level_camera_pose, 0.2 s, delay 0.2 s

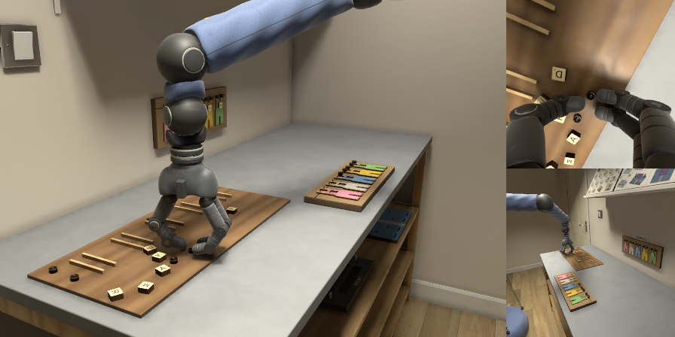R -118 400 807, 1 100 0, 99 -1 -16, 15, tips 0 -20 159, 15 18 160, -15 18 160. Base. Camera 418, 0 28 96, 100 -1 0
R471600452501600500599499484015t500500500i500500500m500500500 B500500500

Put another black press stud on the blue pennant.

R471601452501600500599499485004t500505500i500495500m500495500
